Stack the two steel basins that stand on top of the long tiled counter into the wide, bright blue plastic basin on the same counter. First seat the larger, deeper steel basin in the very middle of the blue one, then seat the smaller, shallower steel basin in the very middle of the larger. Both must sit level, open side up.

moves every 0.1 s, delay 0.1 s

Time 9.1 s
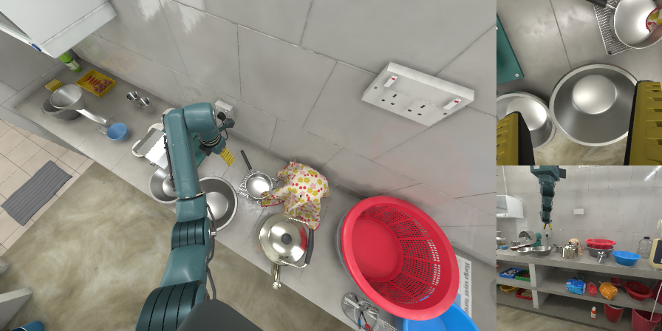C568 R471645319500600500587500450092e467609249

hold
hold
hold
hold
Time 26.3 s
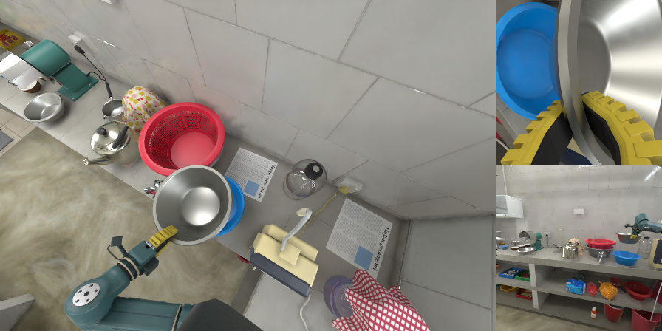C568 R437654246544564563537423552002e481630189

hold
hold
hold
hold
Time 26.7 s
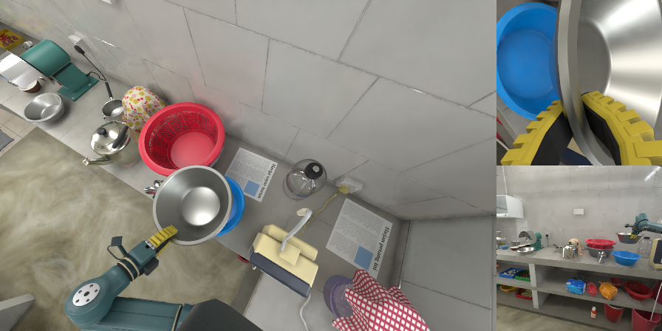C568 R437654246544564563537423552002e481630189

hold
hold
hold
hold
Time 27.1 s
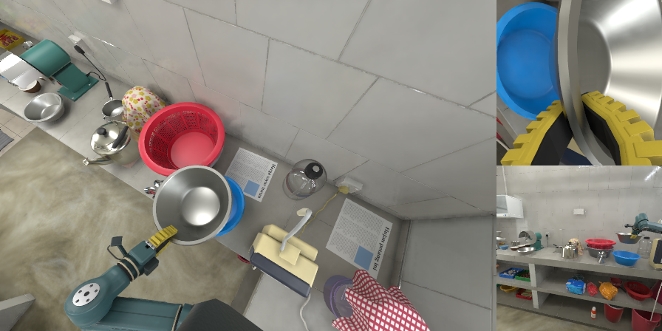C568 R437654246544564563537423552002e481630189

hold
hold
hold
hold
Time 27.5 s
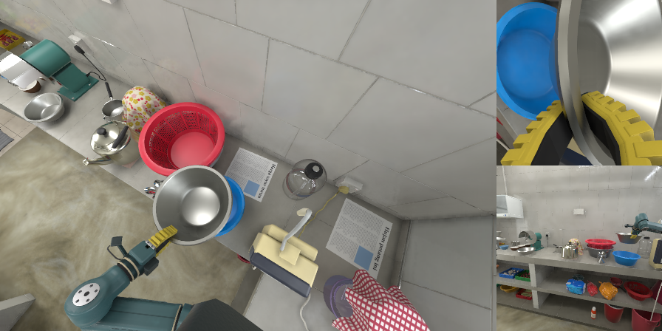C568 R437654246544564563537423552002e481630189

hold
hold
hold
hold
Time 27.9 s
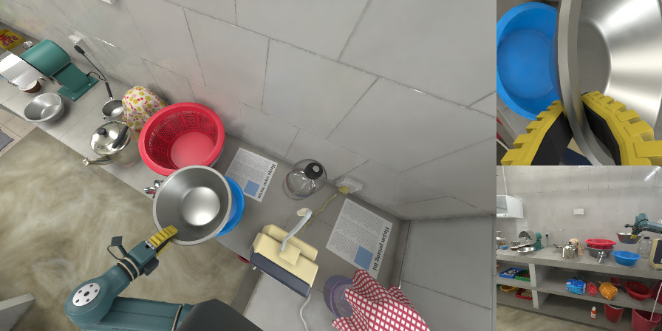C568 R437654246544564563537423552002e481630189

hold
hold
hold
hold
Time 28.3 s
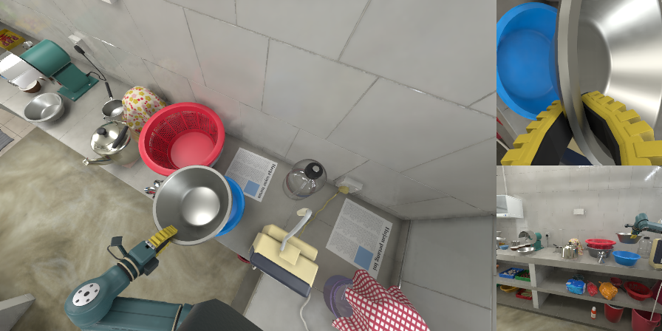C568 R437654246544564563537423552002e481630189

hold
R501504500500500500500
R503512501499500501500
R506527502497500503500
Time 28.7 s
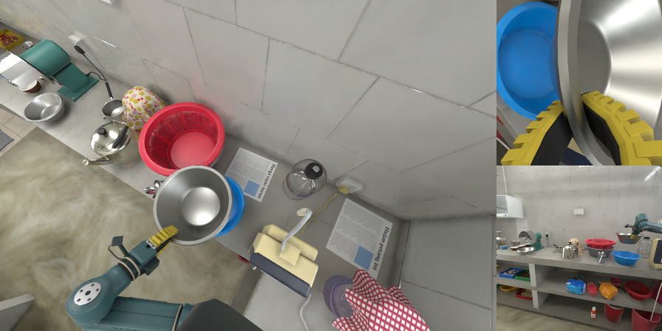C568 R438657247544566562538424553002e482630189

R508539503495500505500
R509545503493500506500
R509543503494499505500
R507533502496499504500
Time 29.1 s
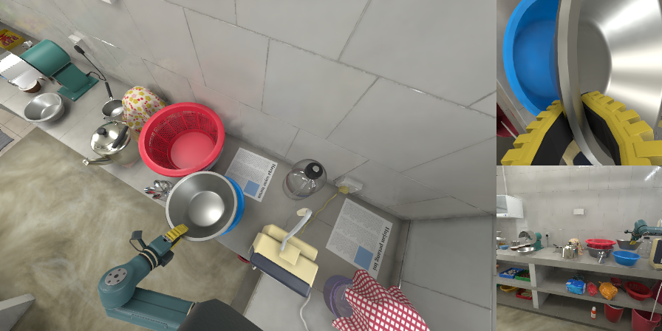C568 R441672248538574556543432560002e486630187

R504520501497500503500
R501509500
hold
hold
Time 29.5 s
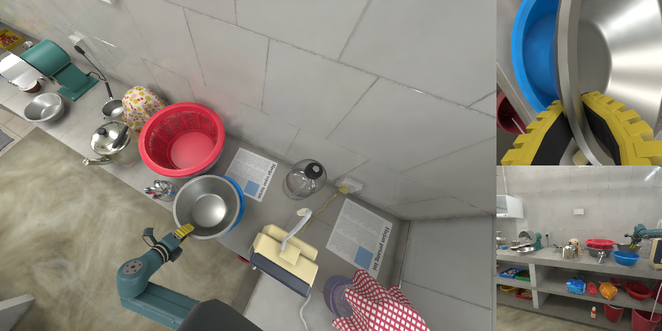C568 R443680248535578552546437563002e489630186

hold
hold
hold
R500500500
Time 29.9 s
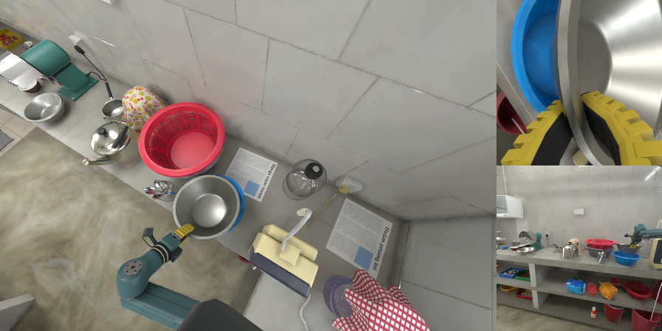C568 R443680248535577553546437563002e489630186

R500501500
hold
hold
hold
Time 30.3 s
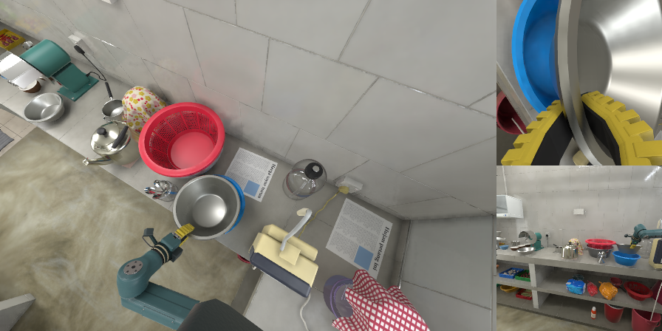C568 R443681248535577553546437563002e489630186

hold
hold
hold
hold
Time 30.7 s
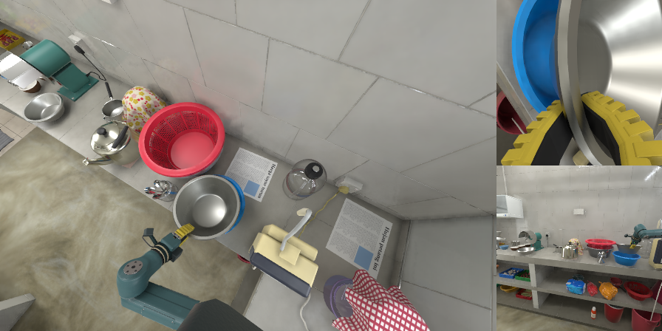C568 R443681248535577553546437563002e489630186

hold
hold
hold
hold
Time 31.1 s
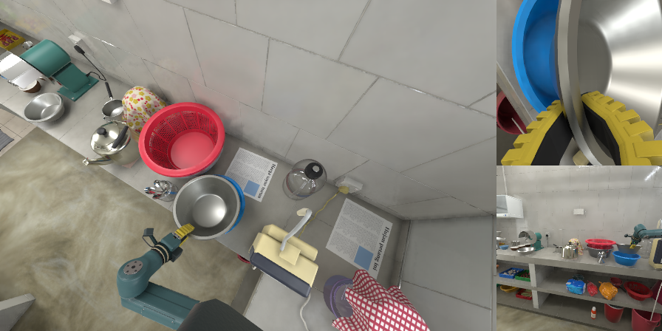C568 R443681248535577553546437563002e489630186

hold
hold
hold
hold
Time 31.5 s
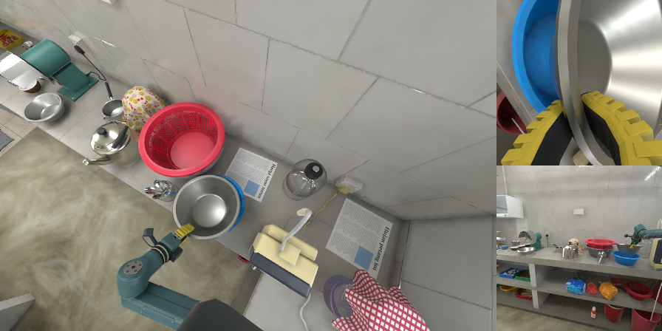C568 R443681248535577553546437563002e489630186

hold
hold
hold
hold
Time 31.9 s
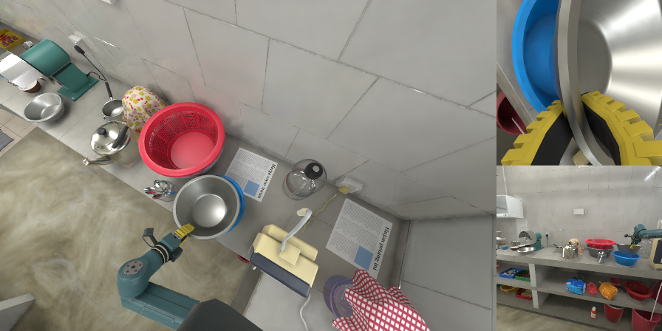C568 R443681248535577553546437563002e489630186

hold
hold
hold
hold
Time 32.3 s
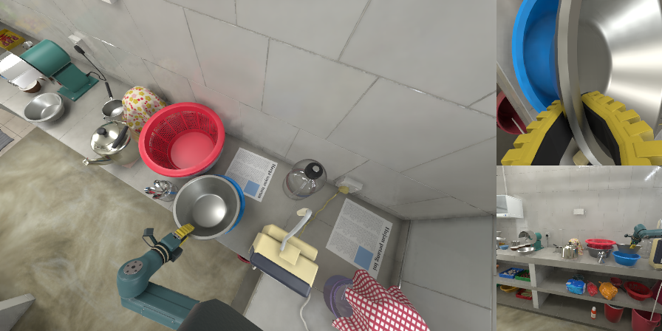C568 R443681248535577553546437563002e489630186

hold
hold
hold
hold
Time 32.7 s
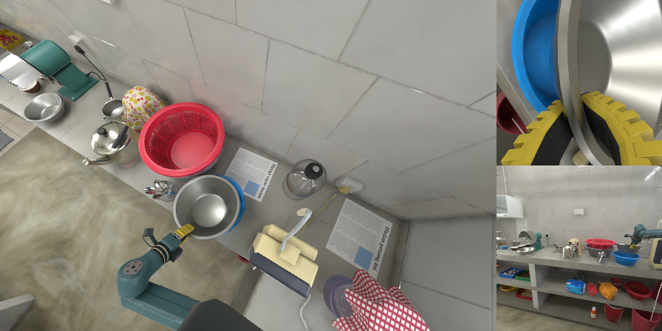C568 R443681248535577553546437563002e489630186

hold
hold
hold
hold
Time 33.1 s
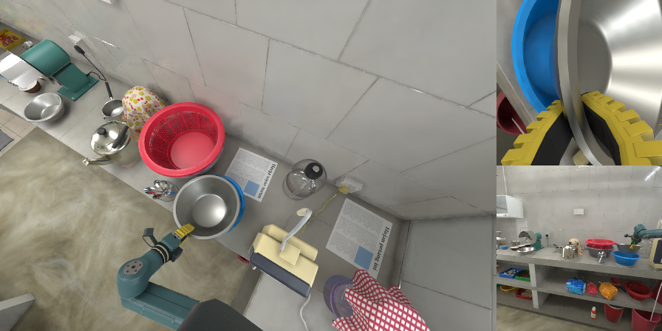C568 R443681248535577553546437563002e489630186

hold
hold
hold
hold
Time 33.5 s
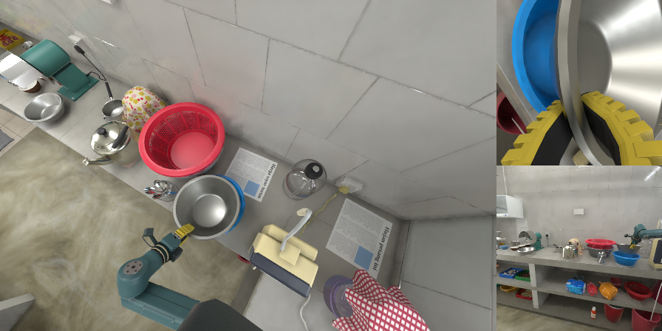C568 R443681248535577553546437563002e489630186

hold
hold
hold
hold
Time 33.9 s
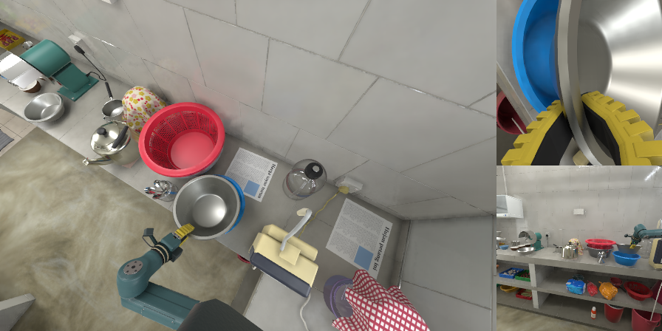C568 R443681248535577553546437563002e489630186

hold
hold
hold
hold
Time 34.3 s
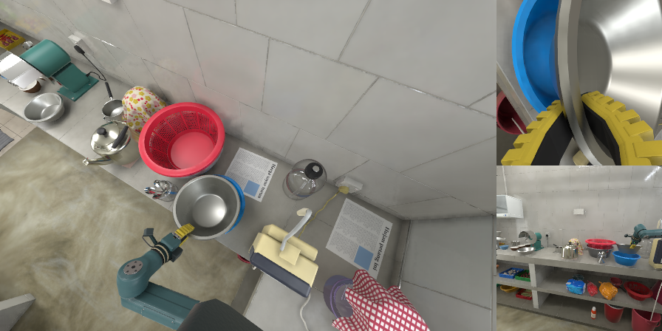C568 R443681248535577553546437563002e489630186

hold
hold
hold
hold
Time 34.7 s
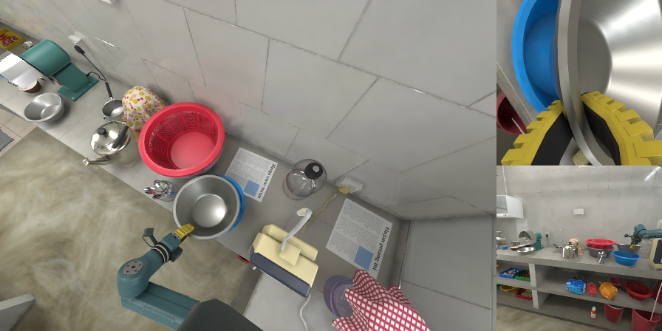C568 R443681248535577553546437563002e489630186

hold
hold
hold
hold
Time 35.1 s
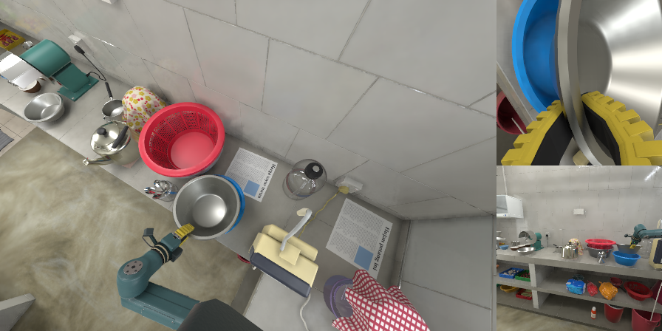C568 R443681248535577553546437563002e489630186

hold
hold
hold
hold
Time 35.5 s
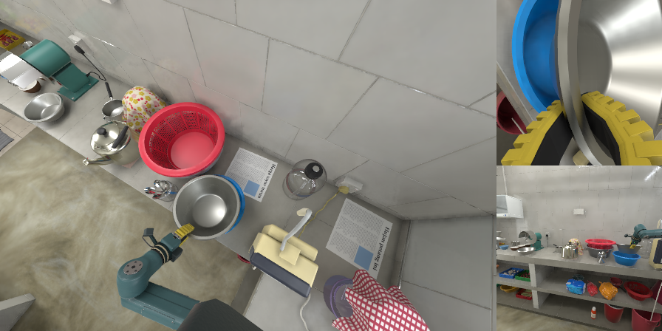C568 R443681248535577553546437563002e489630186

hold
hold
hold
hold
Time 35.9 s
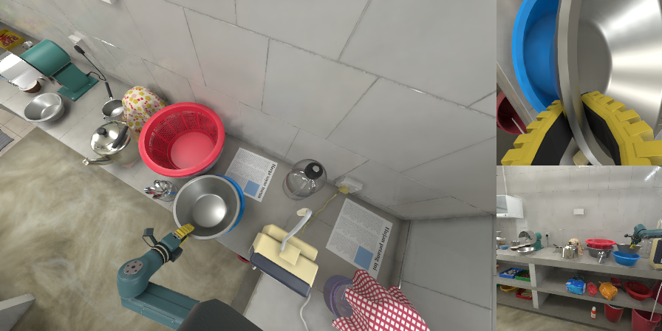C568 R443681248535577553546437563002e489630186

hold
hold
hold
hold
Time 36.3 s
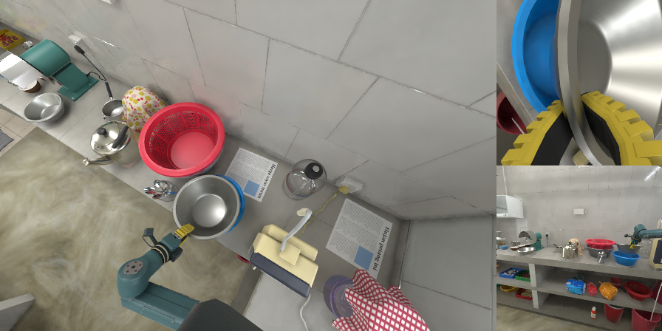C568 R443681248535577553546437563002e489630186

hold
hold
hold
hold
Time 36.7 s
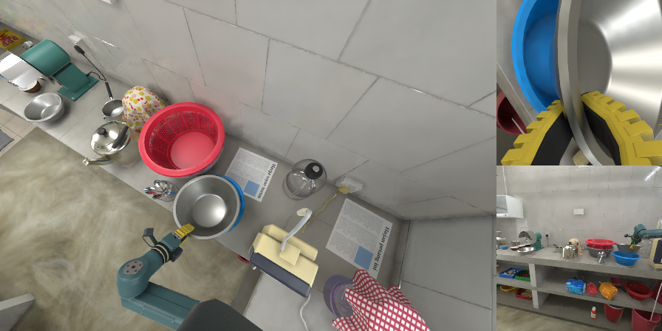C568 R443681248535577553546437563002e489630186

hold
hold
hold
hold
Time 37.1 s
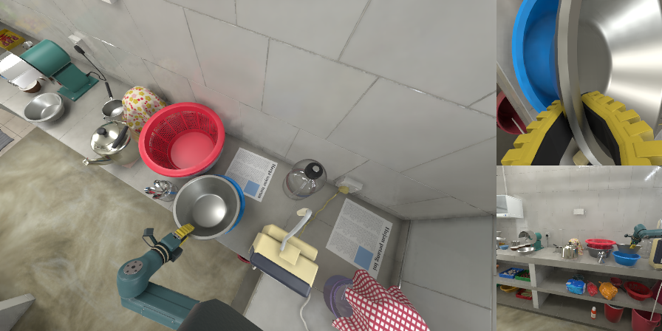C568 R443681248535577553546437563002e489630186

hold
hold
hold
hold
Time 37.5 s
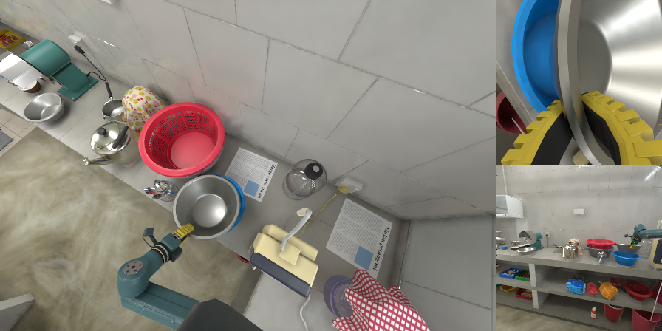C568 R443681248535577553546437563002e489630186

hold
hold
hold
hold
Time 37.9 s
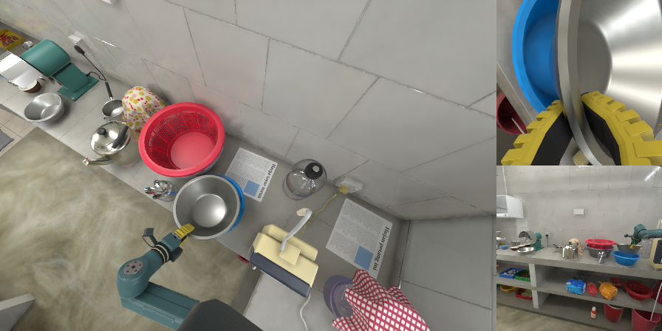C568 R443681248535577553546437563002e489630186

hold
hold
hold
hold
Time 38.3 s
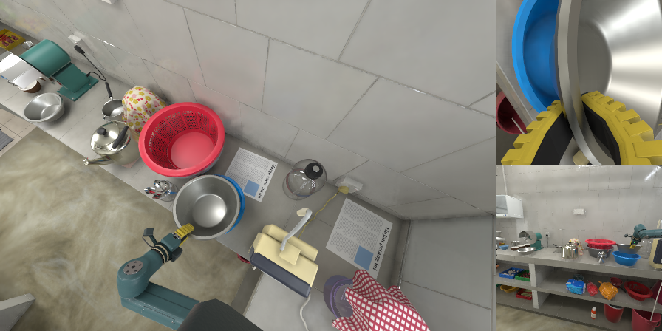C568 R443681248535577553546437563002e489630186

hold
hold
hold
hold
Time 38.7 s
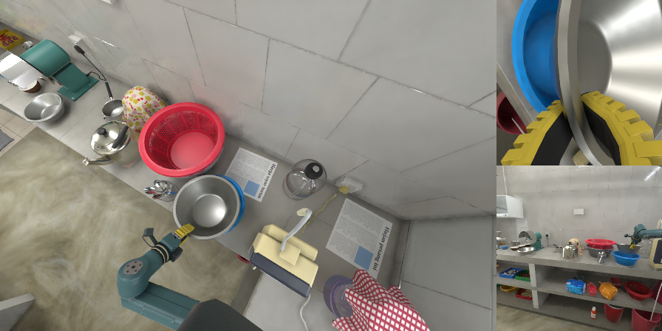C568 R443681248535577553546437563002e489630186

hold
hold
hold
R501506503
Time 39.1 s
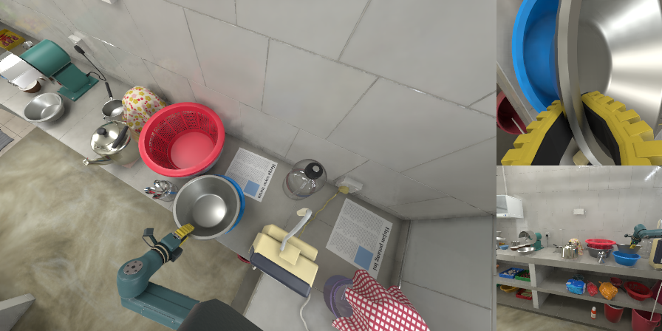C568 R443681248535577553546437563002e489630186

R502513507
R502524512
R502531514
R502532512
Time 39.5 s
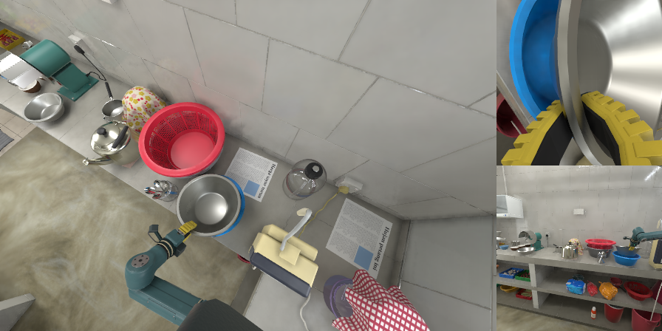C568 R443689252535577553546437563002e487631186

R502529509500500501500
R500523505497500503500
R500517501494500504500
R499512498490500506500
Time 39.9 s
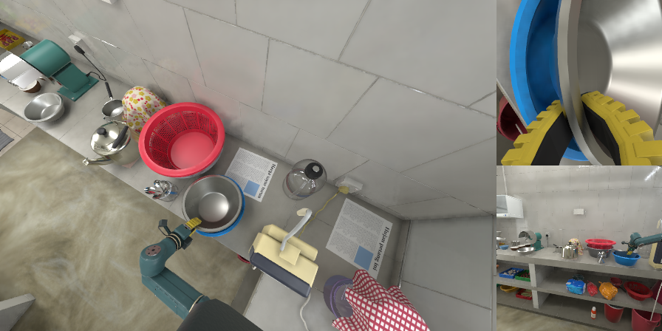C568 R444701255532581549548442566002e483632186

R499510498488500509500
R499507498489500508500
R500504499492500506500
R499501499
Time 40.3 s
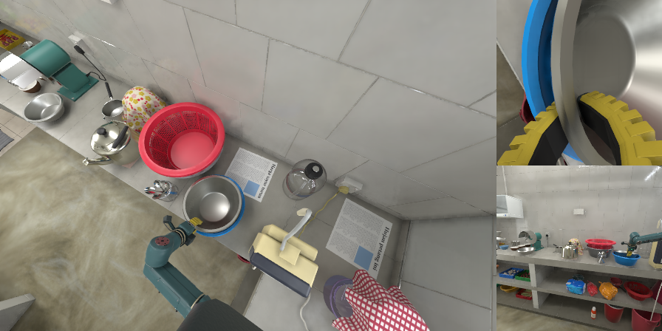C568 R444704254524589537552455573003e483632186

R499500499497501502500
hold
R500500500
hold
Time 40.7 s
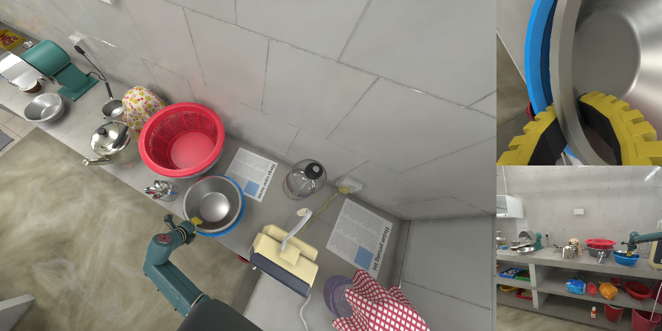C568 R443704254523591535553458574003e483632186

R501501500499500501540
R501501500499500501540
R500500500499500501540
R499499501500500500539
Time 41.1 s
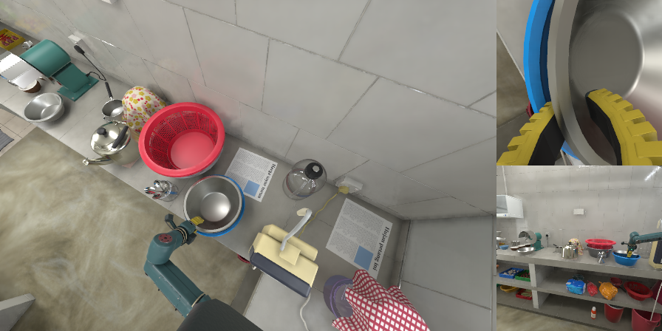C568 R444705254522591534553459574025e483632185

R500499500500500500500
hold
R500499500
R498495498500500499500
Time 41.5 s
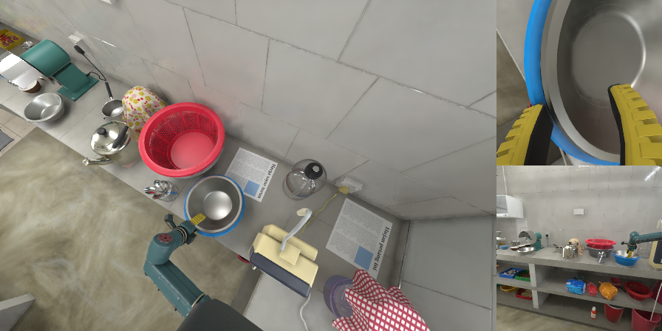C568 R444704254522591534553459574058e483632185

R497490496501500498500
R493482490503500497500
R488475483505499495496
R480472475507499494500
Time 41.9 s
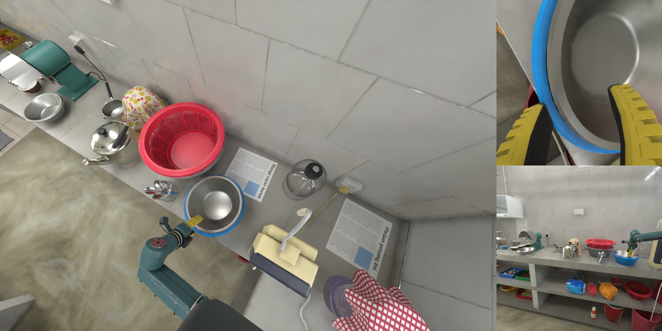C568 R441698251525589537552455573058e484632185

R475474469509499493493
R472478466509500493500
R472481468509501493500
R478486475507501495500
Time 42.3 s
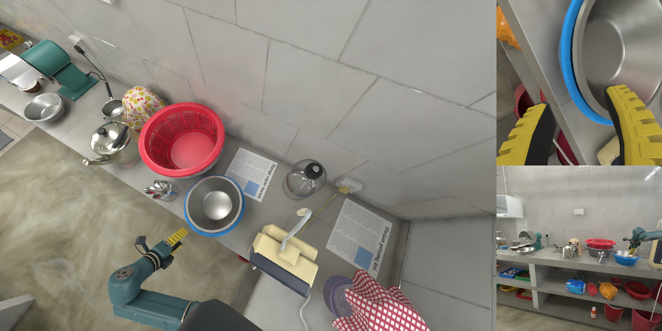C568 R431688238533581549546441567052e483631189

R486491483504500497500
R494496492501500498500
R498499498500500499497
R500500500
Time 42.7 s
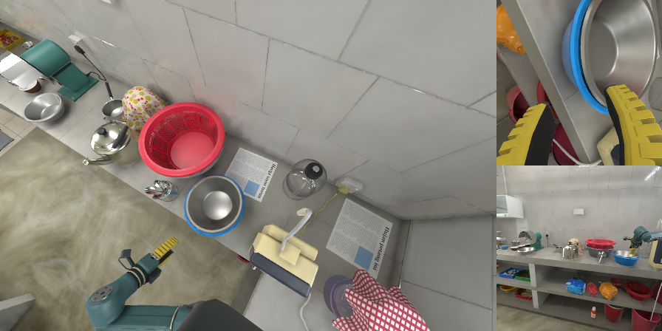C568 R425684232536577553543436563052e477632190

hold
hold
hold
hold
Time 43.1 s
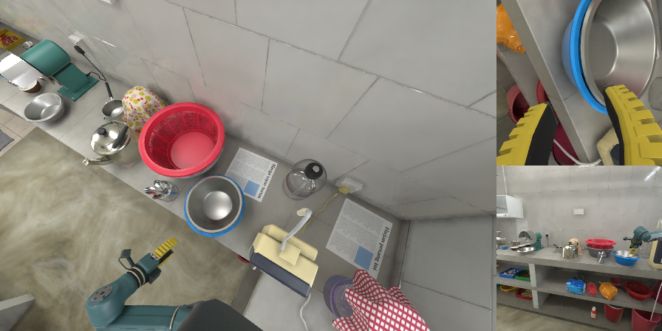C568 R425684232536577553543436563050e477632190

hold
hold
hold
hold
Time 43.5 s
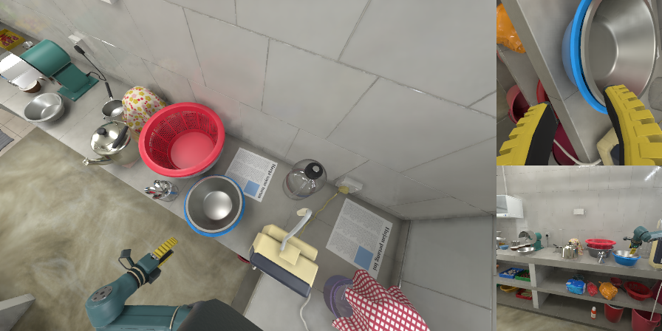C568 R425684232536577553543436563050e477632190

hold
hold
hold
hold
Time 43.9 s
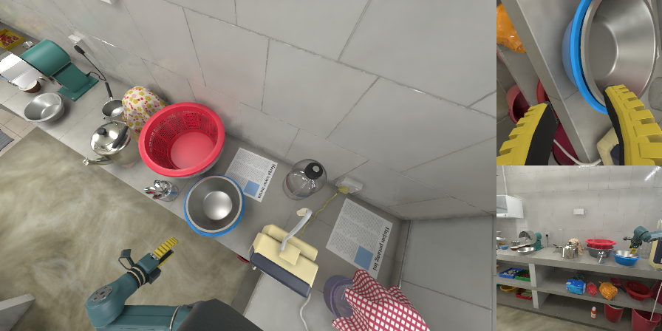C568 R425684232536577553543436563050e477632190

B500501500
B499504500
B499508500
B500513500
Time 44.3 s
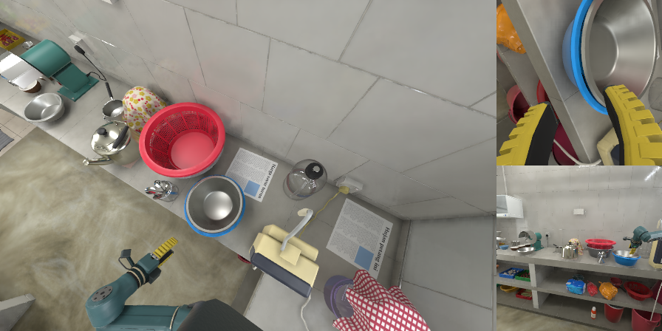C568 R423685234536577553543436564050e476633192

B500517500
B500520500
B500524500
B499528500
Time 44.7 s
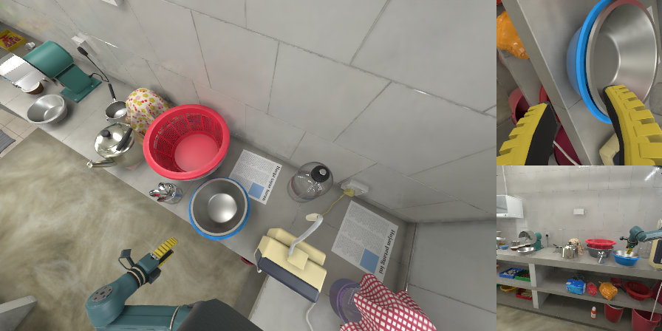C569 R425687234536577553543436563050e478634191

B499531500
B500534500
B500538500
B499542500
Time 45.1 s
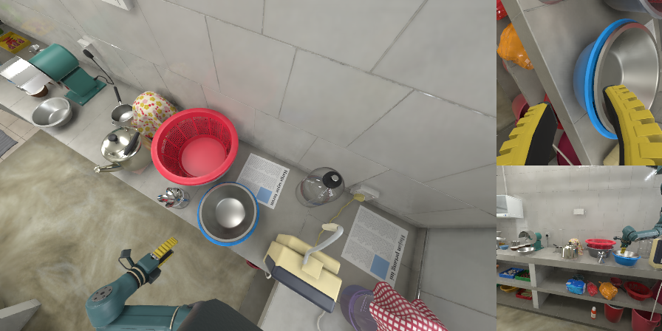C568 R423681239536577553543436563050e477628196

B499545500
B499548500
B499552500
B499555500
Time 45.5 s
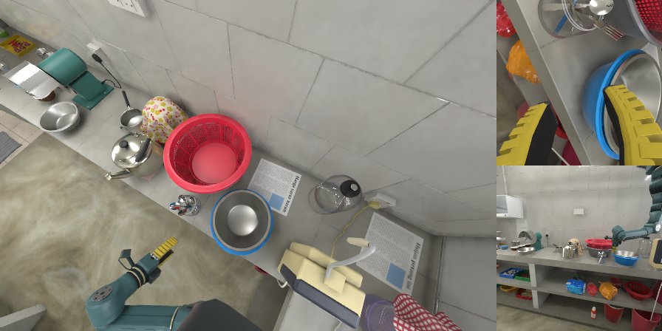C569 R418679232536577554543436564050e472626189

B499557500
B499559500
B499562500
B499565500
